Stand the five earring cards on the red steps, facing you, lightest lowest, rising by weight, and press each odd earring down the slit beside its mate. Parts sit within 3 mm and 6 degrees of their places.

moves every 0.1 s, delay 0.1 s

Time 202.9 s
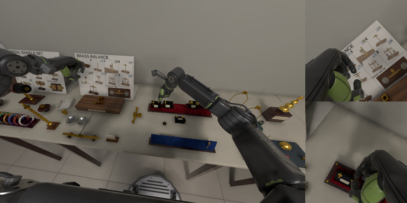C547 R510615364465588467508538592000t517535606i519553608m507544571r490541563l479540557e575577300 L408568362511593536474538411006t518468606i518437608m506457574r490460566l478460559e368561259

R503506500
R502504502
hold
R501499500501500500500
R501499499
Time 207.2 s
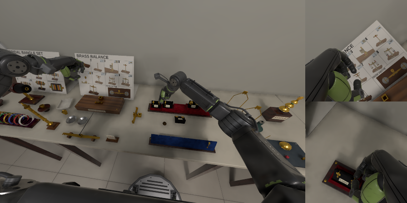C547 R511620364463587467505537593000t517535606i519553608m507544571r490541563l479540557e576580298 L408568362511593536474538411006t518468606i518437608m506457574r490460566l478460559e368561259

R501500498
R501501498
hold
R500500498
R500500498
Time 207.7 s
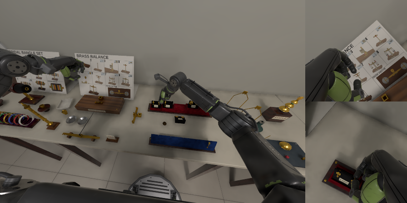C547 R511620364463587467505537593000t517535606i519553608m507544571r490541563l479540557e576581298 L408568362511593536474538411006t518468606i518437608m506457574r490460566l478460559e368561259

R501501498
R501499499
hold
hold
hold
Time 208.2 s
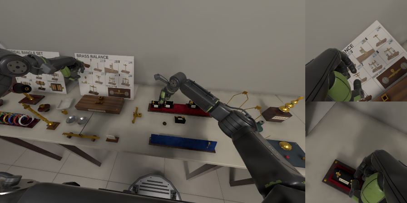C547 R511621364463587467505537593000t517535606i519553608m507544571r490541563l479540557e576581298 L408568362511593536474538411006t518468606i518437608m506457574r490460566l478460559e368561259

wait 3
Ri500499500
Rt500499500i500501500
Rt500497501i500503500
Rt500495501i499505500
Rt500492500i499512500m500500501r500500501l500500501
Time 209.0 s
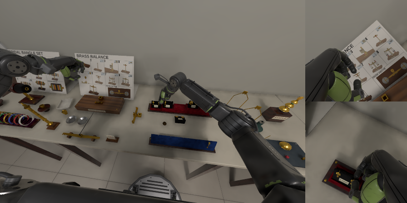C547 R511621364463587467505537593001t517533607i519554608m507544571r490541563l479540557e576581298 L408568362511593536474538411006t518468606i518437608m506457574r490460566l478460559e368561259

Rt500496500i499510500m500500502r500500502l500500502
Rt500499499
Rm500500502r500500502
hold
hold
R501491502
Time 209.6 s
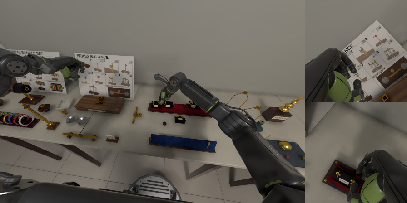C547 R511621364463587467505537593011t517528606i518565608m507544574r490540566l478540559e576581298 L408568362511593536474538411006t518468606i518437608m506457574r490460566l478460559e368561259

R501483504
R501477504
R502474502
R504473497501496500500
R505474493502492501500
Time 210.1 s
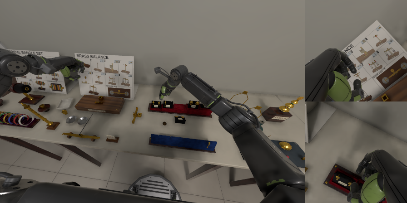C547 R511611366463587467504537593011t517528606i518565608m507544574r490540566l478540559e575577300 L408568362511593536474538411006t518468606i518437608m506457574r490460566l478460559e368561259

R507480489503488501500
R508486488504485501500
R508490487505483501500
R508491486505483502500
R509490485504483502500
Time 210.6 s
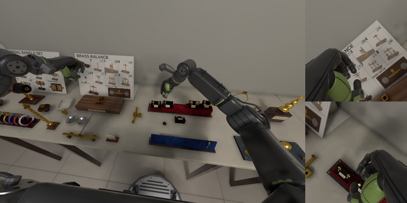C547 R515603360471589465480529593011t517528606i518565608m507544574r490540566l478540559e581574299 L408568362511593536474538411006t518468606i518437608m506457574r490460566l478460559e368561259

R509490485504483502500
R509491486504484501500
R509491485504484501500
R509490485504483502500
R509490486505483502500
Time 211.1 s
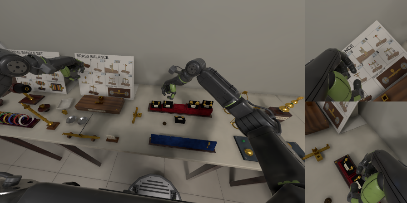C547 R519598353479591465451521585011t517528606i518565608m507544574r490540566l478540559e587575296 L408568362511593536474538411006t518468606i518437608m506457574r490460566l478460559e368561259

R508491487504484501500
R508492487504486501500
R506493490503490501500
R504495493502493501500
R503497496
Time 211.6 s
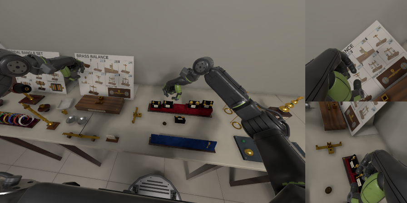C547 R523594347485594468431514572011t517528606i518565608m507544574r490540566l478540559e592575293 L408568362511593536474538411006t518468606i518437608m506457574r490460566l478460559e367561259

R502499498500499500500
hold
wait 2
Rt500497505i499504506m499500505
Rt500487514i500517515m498505523
Rt501475518i502530516m498528544
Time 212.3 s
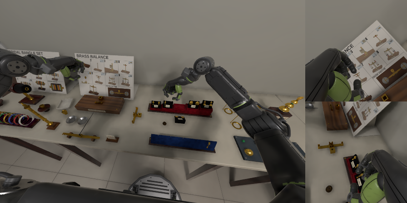C547 R523594347486594468430513570015t517526610i517569613m506543577r490540566l478540559e592575293 L408568362511593536474538411006t518468606i518437608m506457574r490460566l478460559e368561259

Rt500468512i504529509m501552543
Rt499473503i504519501m503552526
Rt497485498i504509498m501535506
Rm500517500
hold
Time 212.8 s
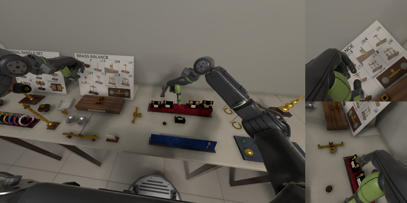C547 R523594347486594468430513570096t516489623i523603625m507602626r490540566l478540559e592575293 L408568362511593536474538411006t518468606i518437608m506457574r490460566l478460559e368561259

R501499498500499500500t500505501i501496500m500494500
R504501497501496500500t500509501i501492500m500488500
R507504496502493501500
R512507494503489501500t500506500i500500498
R515509492504485501500i500500499
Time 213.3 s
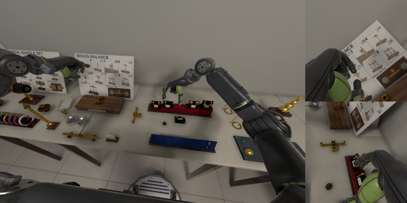C547 R525595346488594469425512565082t515497624i524593626m506595626r490540566l478540559e593576292 L408568362511593536474538411006t518468606i518437608m506457574r490460566l478460559e368561259

R516510491505483502500t500504501i500501500m500498500r500500499
R517511490505483502500t500501500i500499500m500499500r500499500
R516512490504483501500
R517512490504483501500m500501500r500500501
R516511491505483501500
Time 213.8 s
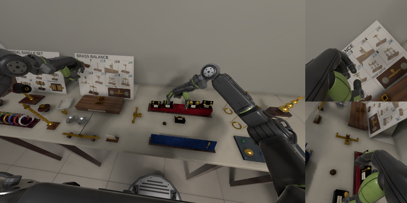C547 R533602342494597475408505540079t516500624i524594625m506593626r490540566l478540559e597579288 L408568362511593536474538411006t518468606i518437608m506457574r490460566l478460559e367561259

R515511492505483501500
R514512493504483501500
R512514495504485501500
R510518497503490501500
R508523499e501506496
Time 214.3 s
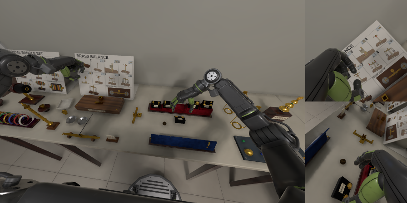C547 R540609339498598482401500512079t516500624i524594625m506594626r490540566l478540559e599582285 L408568362511593536474538411006t518468606i518437608m506457574r490460566l478460559e367561259

R505522501500499500500e499505498
R503517502e497504500
R501510502
hold
hold
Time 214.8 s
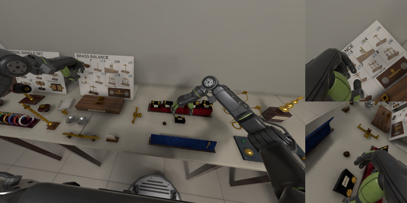C547 R542618340498598482401500510079t516500624i524594625m506594626r490540566l478540559e598584284 L408568362511593536474538411006t518468606i518437608m506457574r490460566l478460559e367561259

hold
hold
hold
R501498499
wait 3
R499506497
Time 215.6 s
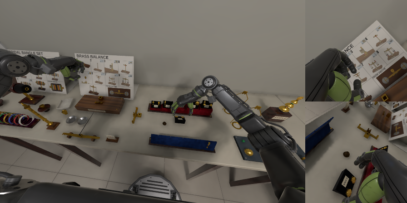C547 R542618340498598482401500510079t516500624i524594625m506594626r490540566l478540559e598584284 L408568362511593536474538411006t518468606i518437608m506457574r490460566l478460559e367561259

R498513496
R498515496
R499513497501501500500
R500512496
R501511496
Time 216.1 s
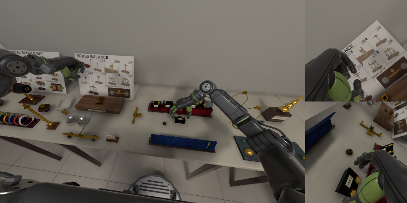C547 R541624339498598483401500511079t516500624i524594625m506594626r490540566l478540559e598587282 L408568362511593536474538411006t518468606i518437608m506457574r490460566l478460559e367561259

R501511497
R501510497
R500506498
hold
hold
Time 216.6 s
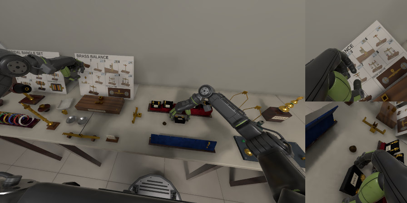C547 R541629338498598483401500511079t516500624i524594625m506594626r490540566l478540559e598589281 L408568362511593536474538411006t518468606i518437608m506457574r490460566l478460559e367561259

hold
Rt499506500i500495500m500495500
hold
Rt500505500i500495500m500495500
Rt500505500i500495500m500495500
Rt500505500i500495500m500495500
Rt500505500i500495500m500495500
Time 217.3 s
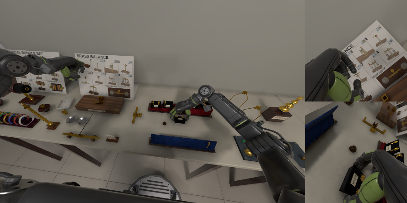C547 R541629338498599483401500511066t515506624i524587625m506588626r490540566l478540559e598589281 L408568362511593536474538411006t518468606i518437608m506457574r490460566l478460559e367561259

Rt500505500i500495500m500495500
Rt500499500i500495500m500495500
Rt500501500i500499500m500499500
Rt500507500i500499500m500499499r500500499
Rt501513500i500498500m500498499r500500497l501500498
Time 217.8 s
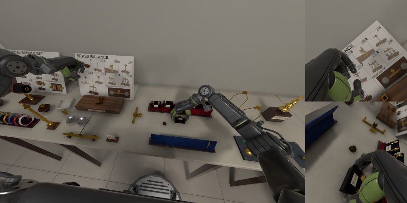C547 R541629338498599483401500511059t515508624i524581625m506582626r490540566l478540559e598589281 L408568362511593536474538411006t518468606i518437608m506457574r490460566l478460559e367561259

Rt501513499i499495500m500495499
Rm500494499r500500497l501500497
Ri499493499m500493499r500500497
Rr500500497l500500498
Rt500511499r500500497l500500498
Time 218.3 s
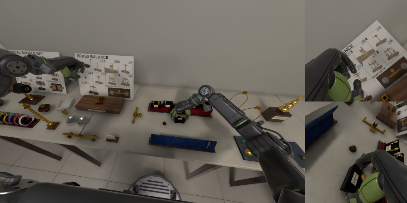C547 R541629338498599483401500511056t515512624i523582625m506583625r490540562l479540556e598589281 L408568362511593536474538411006t518468606i518437608m506457574r490460566l478460559e367561259

hold
R501495498r500501497l500501498
R500489496
R499484495
R498482494r500501498l500501498
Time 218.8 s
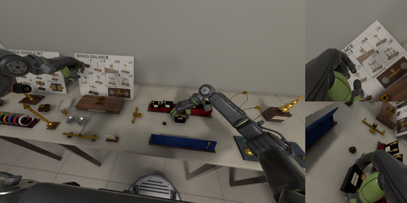C547 R541627338498599483401500511056t515511624i523582625m506582625r490541558l478541553e598589281 L408568362511593536474538411006t518468606i518437608m506457574r490460566l478460559e367561259

R494482494502500500500
R487481492504500500500
R478480490507500500500r499501499
R470477488510499500500
R465477486511499500500
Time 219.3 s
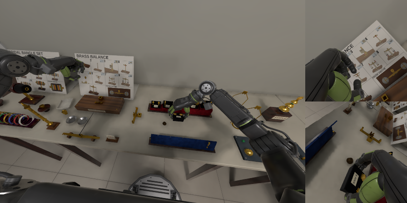C547 R535618334499599489401500511056t515511624i523582625m506582625r490542556l478542551e600587281 L408568362511593536474537411006t518468606i518437608m506457574r490460566l478460559e367561259

R463478485511500500500
R464481485513500500500
R465485486515500499500e492499507
R468490486517500499500
R468494486518500499500
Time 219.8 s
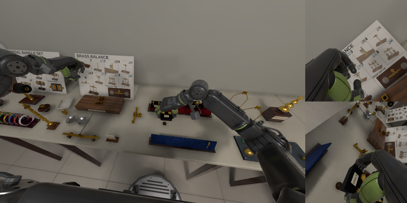C547 R516608328501599512401500511056t515511624i523582625m506582625r490542556l478542551e596587284 L408568362511593536474537411006t518468606i518437608m506457574r490460566l478460559e368561259

R469497486518500499500
R468497486518499499500
R468497486518499498500
R468497486519500498500
R468498486519500499500
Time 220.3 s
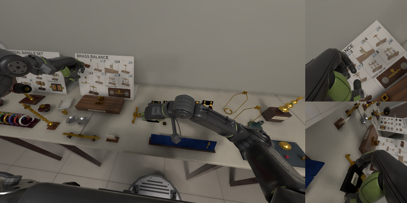C547 R499607323505590543401500510056t515511624i523582625m506582625r490542556l478542551e587591287 L408568362511593536474538411006t518468606i518437608m506457574r490460566l478460559e368561259

R470499486519500499500
R474501487519500498500
R478503489519500498500
R483505491519500499500
R487506492519500499500
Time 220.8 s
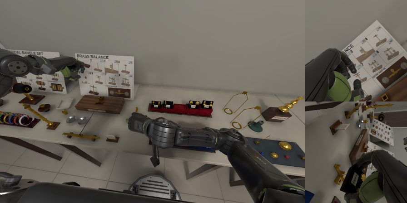C547 R484607318508570571401501511056t515511624i523582625m506582625r490542556l478542551e573598289 L408568362511593536474538411006t518468606i518437608m506457574r490460566l478460559e368561259

R489508492519499498500
R490509493519499498500e491510494
R491509493518500499500e492510494
R492510494518500499500
R493510494518500498500
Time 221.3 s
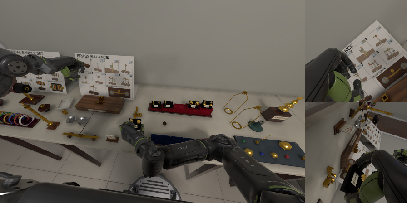C547 R477611316510542590401500511056t515511624i523582625m506582625r490542556l478542551e568604285 L408568362511593536474538411006t518468606i518437608m506457574r490460566l478460559e368561260

R494510495517500498500
R495510496514500499500
R497511497509500500500
R498513497504499500500
R499515498
